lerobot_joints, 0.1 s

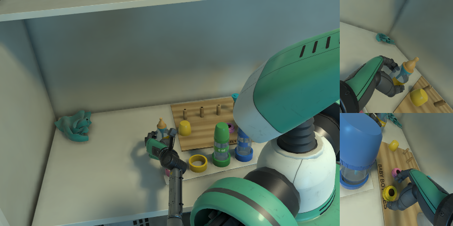R joints 106 117 -116 125 76 -41 0, 355 -430 55, 1 0 -100, 98 18 1, 68, tips 15 5 125, 23 89 125, 6 88 125, -10 40 66, -21 39 59. L joints 35 3 -52 81 -23 -33 127, 589 -162 69, 40 -86 -33, -91 -42 0, 45, tips 16 -15 124, 25 -74 125, 7 -76 125, -10 -43 56, -22 -42 51. Torso joints 255. Base. Camera -126 545 883, 56 -60 -57, -76 -65 -6
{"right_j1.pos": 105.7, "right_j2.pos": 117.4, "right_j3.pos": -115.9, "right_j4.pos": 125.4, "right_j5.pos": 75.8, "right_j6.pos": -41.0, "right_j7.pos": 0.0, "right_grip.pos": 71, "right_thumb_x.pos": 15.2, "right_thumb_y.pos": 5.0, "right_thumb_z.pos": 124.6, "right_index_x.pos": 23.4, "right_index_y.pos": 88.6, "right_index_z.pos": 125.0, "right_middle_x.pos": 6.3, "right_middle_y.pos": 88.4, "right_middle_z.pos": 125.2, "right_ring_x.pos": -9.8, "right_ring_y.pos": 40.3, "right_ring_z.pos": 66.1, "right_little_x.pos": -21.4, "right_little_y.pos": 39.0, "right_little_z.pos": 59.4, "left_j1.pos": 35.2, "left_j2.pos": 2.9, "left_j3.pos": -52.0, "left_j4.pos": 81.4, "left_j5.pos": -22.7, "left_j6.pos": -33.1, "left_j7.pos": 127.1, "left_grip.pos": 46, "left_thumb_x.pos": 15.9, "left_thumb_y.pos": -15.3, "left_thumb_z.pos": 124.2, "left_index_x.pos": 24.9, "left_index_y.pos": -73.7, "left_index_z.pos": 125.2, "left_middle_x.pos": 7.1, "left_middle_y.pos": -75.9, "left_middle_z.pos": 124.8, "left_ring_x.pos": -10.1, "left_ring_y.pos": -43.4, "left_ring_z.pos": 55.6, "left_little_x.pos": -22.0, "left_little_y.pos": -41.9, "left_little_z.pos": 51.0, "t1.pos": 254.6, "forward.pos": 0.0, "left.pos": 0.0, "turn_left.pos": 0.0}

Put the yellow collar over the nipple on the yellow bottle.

{"right_j1.pos": 105.6, "right_j2.pos": 117.0, "right_j3.pos": -116.2, "right_j4.pos": 125.1, "right_j5.pos": 75.6, "right_j6.pos": -40.7, "right_j7.pos": 0.3, "right_grip.pos": 71, "right_thumb_x.pos": 15.3, "right_thumb_y.pos": 5.2, "right_thumb_z.pos": 124.6, "right_index_x.pos": 23.3, "right_index_y.pos": 88.6, "right_index_z.pos": 125.0, "right_middle_x.pos": 6.2, "right_middle_y.pos": 88.2, "right_middle_z.pos": 124.9, "right_ring_x.pos": -9.8, "right_ring_y.pos": 40.4, "right_ring_z.pos": 65.7, "right_little_x.pos": -21.2, "right_little_y.pos": 39.2, "right_little_z.pos": 59.1, "left_j1.pos": 35.0, "left_j2.pos": 2.8, "left_j3.pos": -52.0, "left_j4.pos": 80.5, "left_j5.pos": -22.9, "left_j6.pos": -33.0, "left_j7.pos": 127.2, "left_grip.pos": 31, "left_thumb_x.pos": 15.8, "left_thumb_y.pos": -59.3, "left_thumb_z.pos": 109.2, "left_index_x.pos": 21.9, "left_index_y.pos": -49.8, "left_index_z.pos": 118.2, "left_middle_x.pos": 5.1, "left_middle_y.pos": -53.1, "left_middle_z.pos": 116.9, "left_ring_x.pos": -10.2, "left_ring_y.pos": -43.7, "left_ring_z.pos": 55.3, "left_little_x.pos": -21.5, "left_little_y.pos": -42.0, "left_little_z.pos": 51.2, "t1.pos": 254.3, "forward.pos": 0.0, "left.pos": 0.0, "turn_left.pos": 0.0}
